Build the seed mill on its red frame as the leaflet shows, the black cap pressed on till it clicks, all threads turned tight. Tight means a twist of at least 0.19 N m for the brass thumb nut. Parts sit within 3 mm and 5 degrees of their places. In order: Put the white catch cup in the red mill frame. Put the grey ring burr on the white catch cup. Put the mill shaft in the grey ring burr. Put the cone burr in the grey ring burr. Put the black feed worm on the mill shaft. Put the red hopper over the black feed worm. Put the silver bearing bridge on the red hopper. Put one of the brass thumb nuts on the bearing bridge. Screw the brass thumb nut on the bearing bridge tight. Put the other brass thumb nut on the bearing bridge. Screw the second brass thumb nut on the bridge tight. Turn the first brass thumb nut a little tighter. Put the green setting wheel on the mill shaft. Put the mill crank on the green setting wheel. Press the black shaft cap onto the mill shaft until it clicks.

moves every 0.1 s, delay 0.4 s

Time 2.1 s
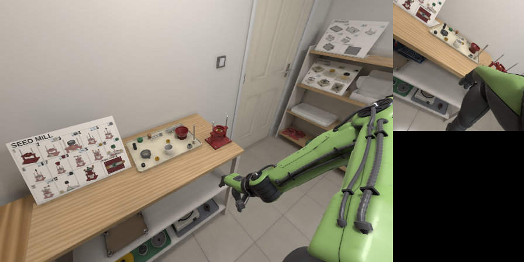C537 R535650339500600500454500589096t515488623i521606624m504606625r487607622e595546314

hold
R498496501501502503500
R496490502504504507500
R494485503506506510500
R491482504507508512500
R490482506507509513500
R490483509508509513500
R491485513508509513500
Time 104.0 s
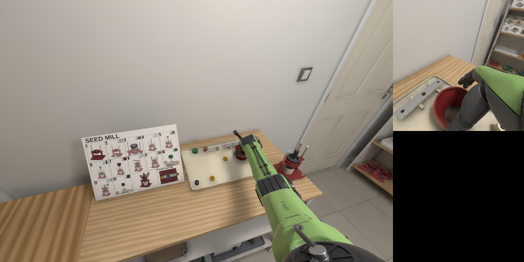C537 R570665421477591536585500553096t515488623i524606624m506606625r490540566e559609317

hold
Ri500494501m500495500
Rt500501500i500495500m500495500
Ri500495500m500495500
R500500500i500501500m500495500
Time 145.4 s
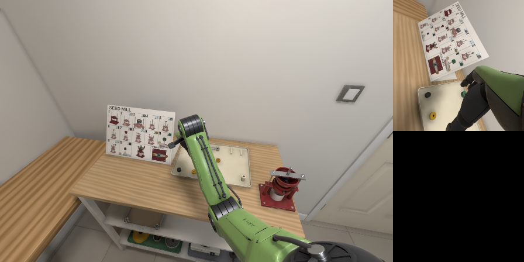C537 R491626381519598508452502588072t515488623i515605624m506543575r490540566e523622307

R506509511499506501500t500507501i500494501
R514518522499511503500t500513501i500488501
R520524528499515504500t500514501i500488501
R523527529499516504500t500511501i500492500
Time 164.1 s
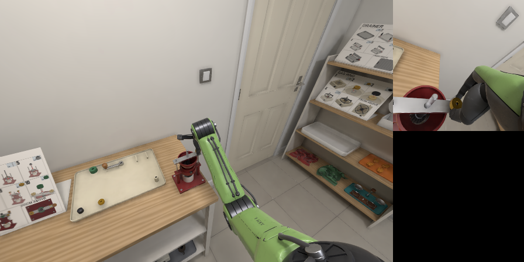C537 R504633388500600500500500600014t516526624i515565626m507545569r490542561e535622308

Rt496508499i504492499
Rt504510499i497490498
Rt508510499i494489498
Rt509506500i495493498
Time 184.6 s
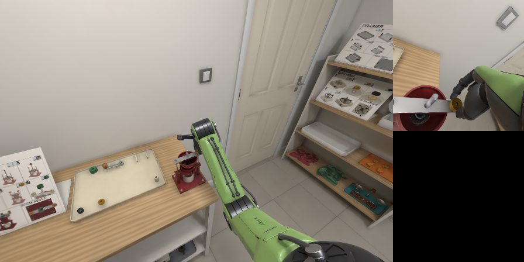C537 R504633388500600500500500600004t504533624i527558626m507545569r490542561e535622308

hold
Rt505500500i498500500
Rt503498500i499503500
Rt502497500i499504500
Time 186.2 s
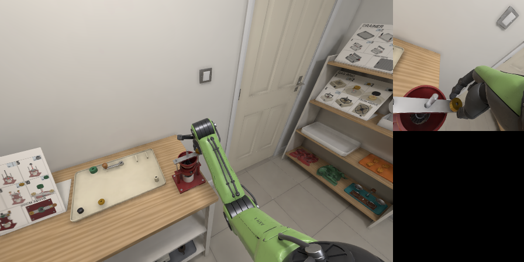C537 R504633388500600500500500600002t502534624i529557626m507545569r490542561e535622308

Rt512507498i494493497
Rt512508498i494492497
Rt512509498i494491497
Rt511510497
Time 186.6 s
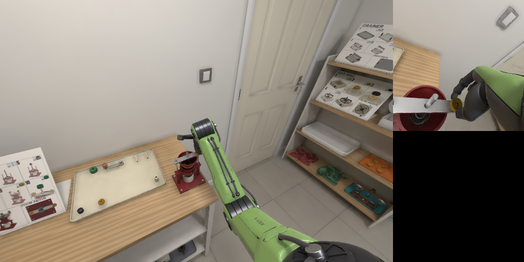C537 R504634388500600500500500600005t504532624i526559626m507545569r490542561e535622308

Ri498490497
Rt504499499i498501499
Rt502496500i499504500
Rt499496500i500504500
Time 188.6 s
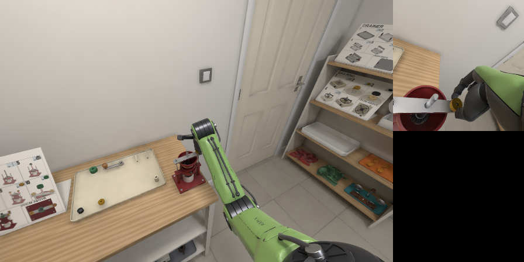C537 R504634388500600500500500600006t505532624i524559626m507545569r490542561e535622308

Rt504499499i498501500
Rt502496500i499504500
Ri499504500
Rt496498500i503503500
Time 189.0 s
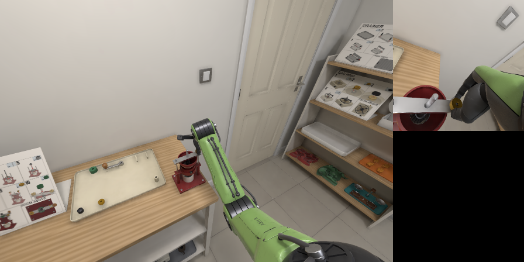C537 R504634388500600500500500600010t514529625i516562626m507545569r490542561e535622308

Rt489501500i510500500
Rt485505500i515495500
Rt486507500i513493500
Rt494508499i506492499
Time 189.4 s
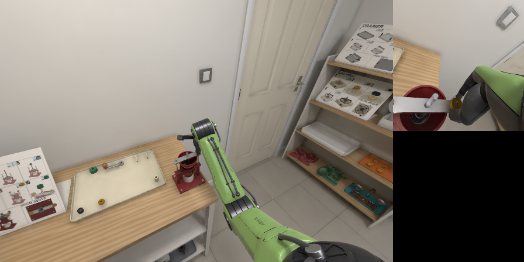C537 R504634388500600500500500600015t516525624i515566626m507545569r490542561e535622308

Rt503510499i498491498
Rt508511499i494489497
Rt509507500i494492498
hold
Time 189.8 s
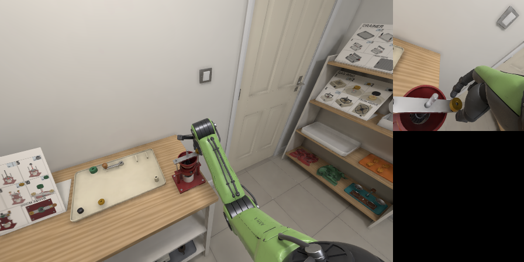C537 R504634388500600500500500600008t500530625i531561626m507545569r490542561e535622308

Rt509505499i495494497
Rt510505498i495494497
Rt511505498i494494497
Rt511507498i493493497
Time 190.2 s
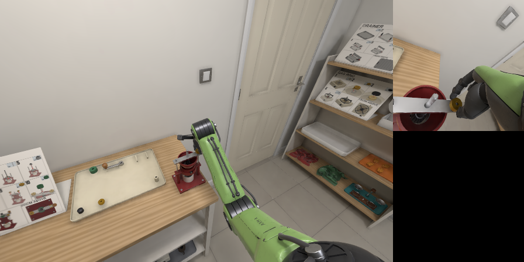C537 R504633388500600500500500600002t502534624i528557626m507545569r490542561e535622308

Rt511508498i493492497
Rt511509497i494491497
Rt510510497
Rt506501500i498500500
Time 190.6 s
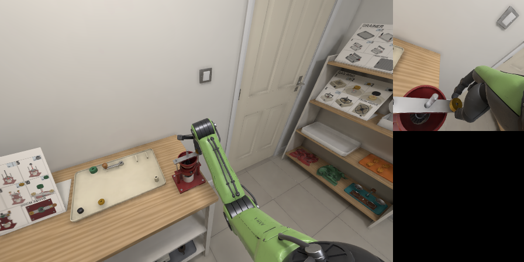C537 R504634388500600500500500600007t506531624i524560626m507545569r490542561e535622308

Rt503498500i499502500
Rt502497500i499504500
Rt499497499i502503499
Rt492499499i507501499
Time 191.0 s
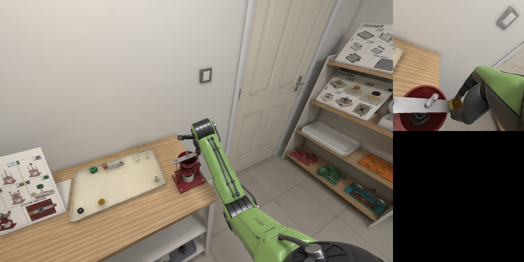C537 R504634388500600500500500600011t514528624i515563626m507545569r490542561e535622308

Rt486503500i513497500
Rt485507500i514493500
Rt491509500i509492500
Rt499510500i501491499
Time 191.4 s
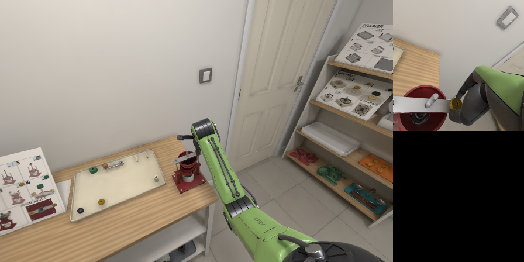C537 R504634388500600500500500600016t515525624i516566626m507545569r490542561e535622308

Rt506510499i495490498
Rt508510499i493490497
Rt509506500i494492498
Rt509506499i495493497
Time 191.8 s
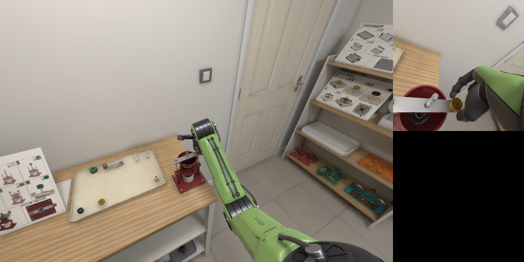C537 R504634388500600500500500600006t500532624i531560626m507545569r490542561e535622308

Rt510506499i495493497
Rt511506498i495493497
Rt512507498i494493497
Rt512508498i493492497
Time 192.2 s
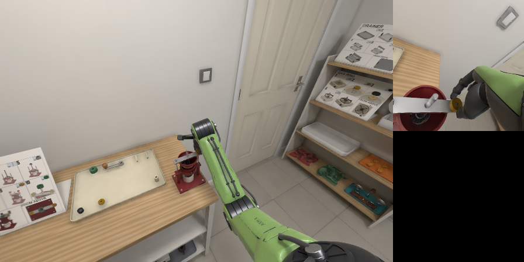C537 R504634388500600500500500600003t502534625i527558626m507545569r490542561e535622308

Rt512509497i494491496
Rt510510497i495490497
Rt508511497
Rt503499500i498501500
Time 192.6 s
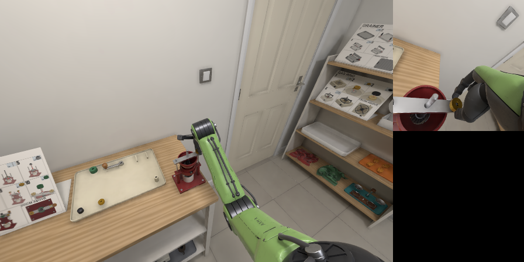C537 R504634388500600500500500600008t507530624i523561626m507545569r490542561e535622308

Rt502496500i500504500
R499500500t500496499
Rt495498499i505502499
Rt488502500i511498500
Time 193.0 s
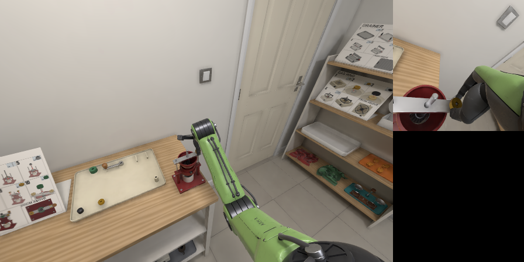C537 R504634388500600500500500600011t516529625i515563626m507545569r490542561e535622308

Rt484506500i514494500
Rt488508500i511493500
Rt496508500i504492499
Rt504510499i497491498
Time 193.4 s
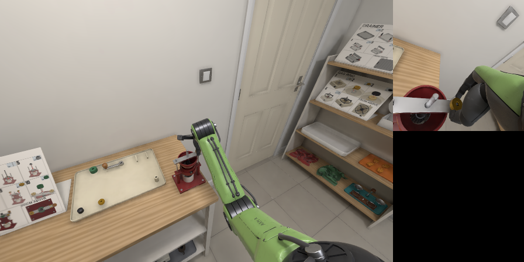C537 R504634388500600500500500600016t514525624i518566626m507545569r490542561e535622308

Rt508510499i494490497
Rt509507500i495493498
Rt509505500
Rt509505499i495494498
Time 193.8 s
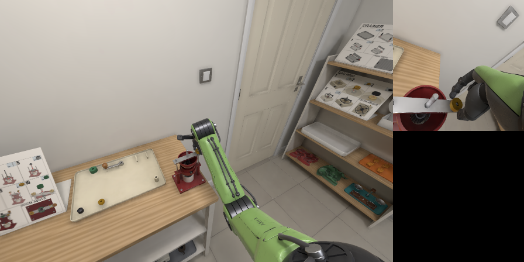C537 R504634388500600500500500600004t500533624i530558625m507545569r490542561e535622308

Rt510506498i495494497
Rt511506498i494494497
Rt511507498i493493497
Rt511508497i493493497
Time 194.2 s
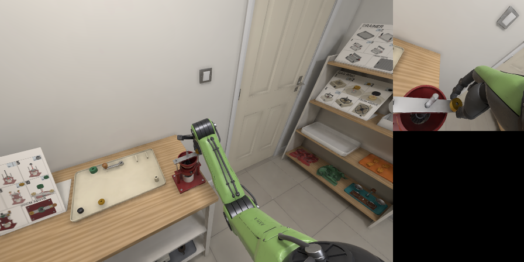C537 R504634388500600500500500600003t503534625i528557626m507545569r490542561e535622308

Rt511509497
Ri498491497
Rt504500500i498501500
Rt503497500i498504500
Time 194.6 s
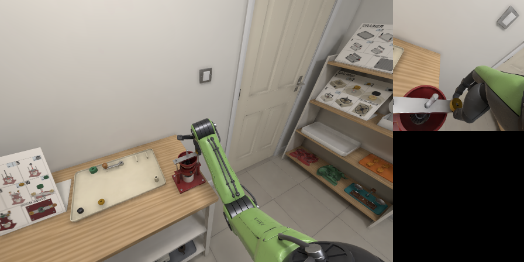C537 R504634388500600500500500600009t509530624i521561626m507545569r490542561e535622308

Rt502496500i499505500
Rt498497500i502503500
Rt491500500i509500500
Rt485505500i513496500
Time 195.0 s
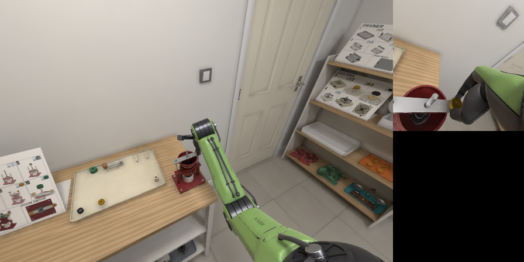C537 R504634388500600500500500600012t515528624i516563626m507545569r490542561e535622308

Rt485508500i513493500
Rt492508499i507492499
Rt501509499i500491498
Rt507510499i495490498
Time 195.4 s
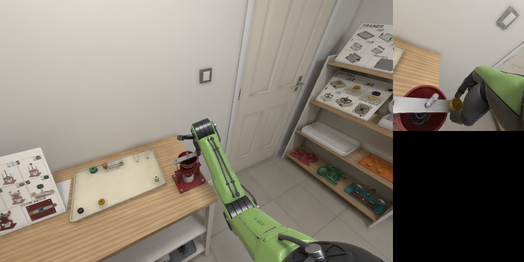C537 R504634388500600500500500600016t511525624i521566626m507545569r490542561e535622308

Rt508510499i494490498
Rt509506500i495493499
Ri495494497
Rt510505499i495494497
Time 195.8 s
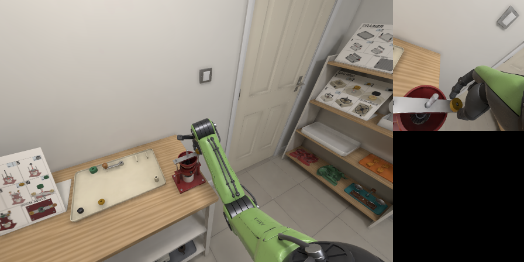C537 R504634388500600500500500600002t501534624i530557625m507545569r490542561e535622308

Rt511506498i494494497
Rt512507498i494494497
Rt512508498i494493497
Rt511509497i494492497
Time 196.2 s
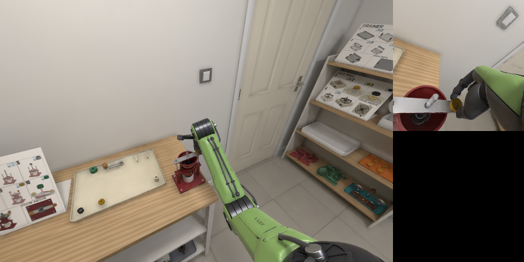C537 R504634388500600500500500600003t503533625i527558626m507545569r490542561e535622308

Rt511510497
hold
Rt504499500i498502500
Rt502496500i499504500
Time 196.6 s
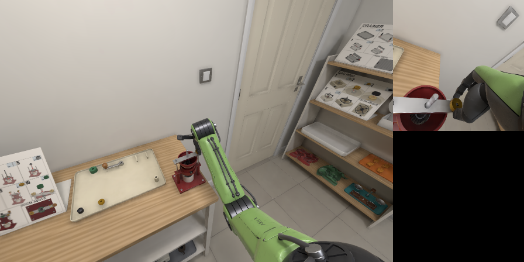C537 R504634388500600500500500600009t509529625i520562626m507545569r490542561e535622308

Rt499496499i500504499
Rt493498499i506502499
Rt487503500i512498500
Rt485507500i514494500
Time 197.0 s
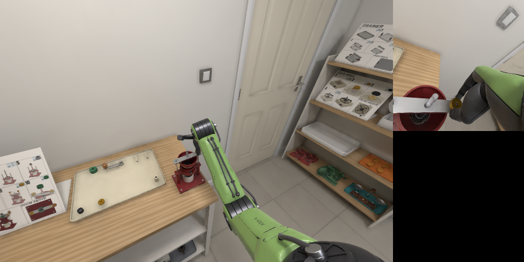C537 R504634388500600500500500600012t516527625i515564626m507545569r490542561e535622308

Rt490508500i510492500
Rt498509499i503492499
Rt505510499i496490498
Rt508510499i494490498
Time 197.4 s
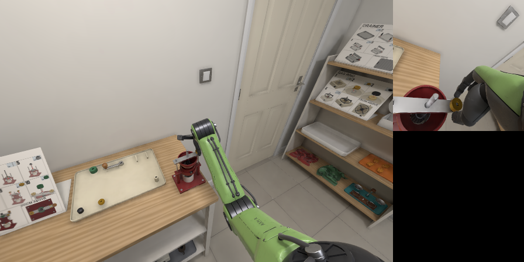C537 R504634388500600500500500600015t507526624i524566626m507545569r490542561e535622308

Rt509507500i495492498
Ri495493498
Rt510506499i495493497
Rt510506498i494494497
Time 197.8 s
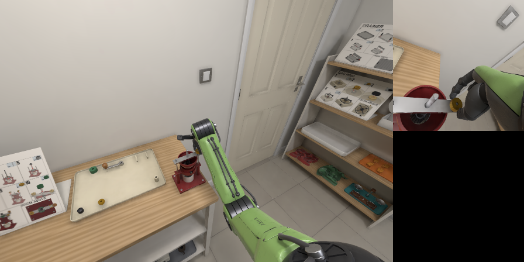C537 R504634388500600500500500600003t502534624i529557625m507545569r490542561e535622308

Rt511507498i493493497
Rt512508498i493493497
Rt512509498i494492497
Rt512510497i496491497
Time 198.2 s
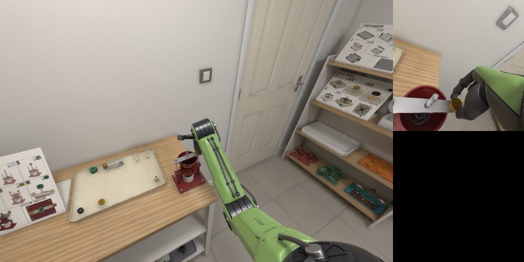C537 R504634388500600500500500600005t504532624i526559626m507545569r490542561e535622308

hold
Rt504500499i498500499
Rt502497500i499503500
Rt501496500i499504500
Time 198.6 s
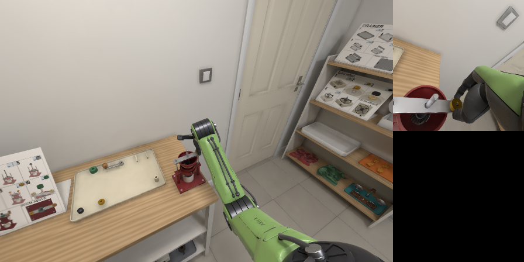C537 R504634388500600500500500600011t510528625i518563626m507545569r490542561e535622308

Rt496498500i503502500
Rt489501500i510499500
Rt484505500i514495500
Rt486508500i513493500
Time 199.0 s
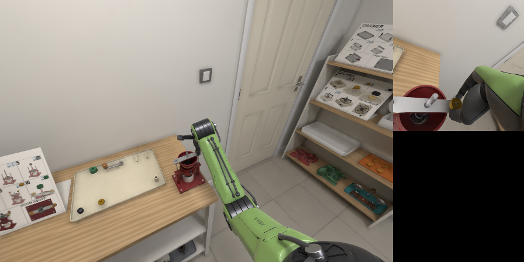C537 R504634388500600500500500600014t516526624i515565626m507545569r490542561e535622308

Rt495509499i506492499
Rt503510499i498491498
Rt508510499i494490498
Rt509506500
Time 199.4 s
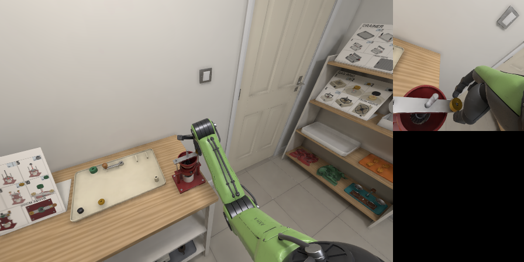C537 R504634388500600500500500600012t504527625i527564626m507545569r490542561e535622308

Rt509506500i495494498
Rt509506499
R500501500t510506499i495494497
Rt510506498i494494497
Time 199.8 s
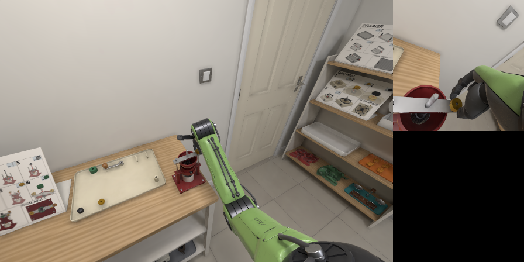C537 R504634388500600500500500600001t502535624i528557626m507545569r490542561e535622308

Rt511507498i493494497
Rt512508497i494493497
Rt511509497i495491497
hold
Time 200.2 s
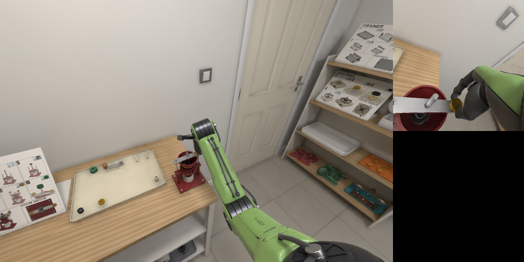C537 R504634388500600500500500600005t505532625i526559626m507545569r490542561e535622308

Rt505500500i497500500
Rt503498500i498503500
Rt503496500i499505500
Rt499497499i501503499
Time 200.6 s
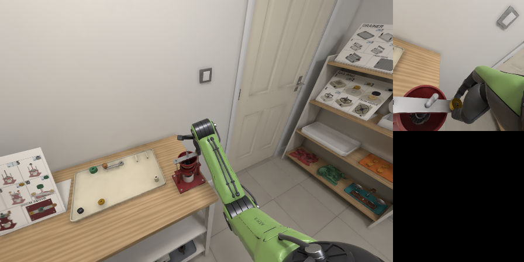C537 R504634388500600500500500600010t513529624i517562626m507545569r490542561e535622308

Rt492499499i507501499
Rt486503500i513497500
Rt485507500i514494500
Rt491508500i509492500
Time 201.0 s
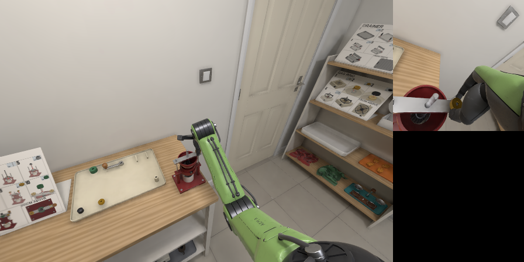C537 R504634388500600500500500600015t517526625i515566626m507545569r490542561e535622308

Rt499509500i501491499
Rt506510499i495490498
Rt508510499i494490497
Rt508506499i495493498
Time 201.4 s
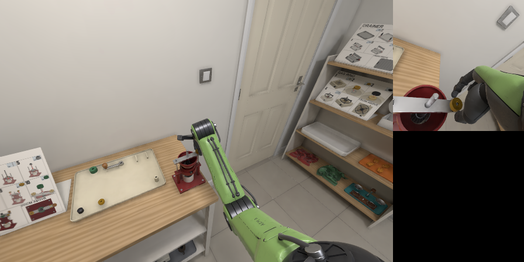C537 R504634388500600500500500600010t502529624i529563626m507545569r490542561e535622308

Rt509506500
Rt509505499i495494498
Rt510506499i495494497
Rt510506498i494494497
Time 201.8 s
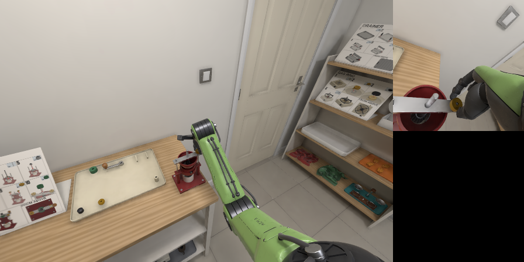C537 R504634388500600500500500600001t502535624i528557625m507545569r490542561e535622308

Rt510507498i494493497
Rt511508498i495493497
Ri496492497
Rt509510497i497491497
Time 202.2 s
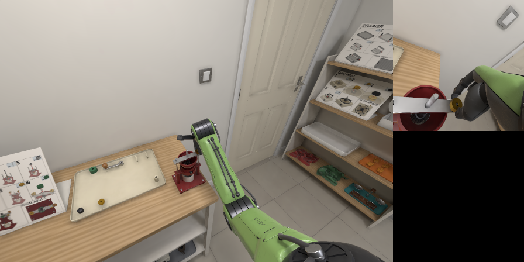C537 R504634388500600500500500600005t505532624i525559626m507545569r490542561e535622308

Rt503499499i498502499
Rt501496499i500504499
Ri502504500
Rt495499500i505502500
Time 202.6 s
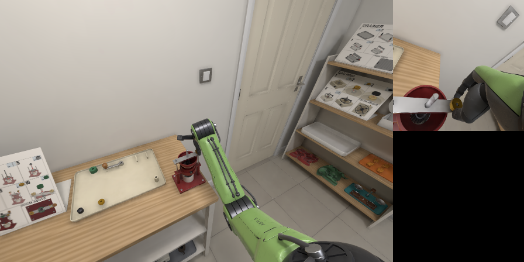C537 R504634388500600500500500600010t511529625i519562626m507545569r490542561e535622308

Rt491502500i509498500
Rt488506500i511494500
Rt491507500i508493500
Rt497508500i502492500
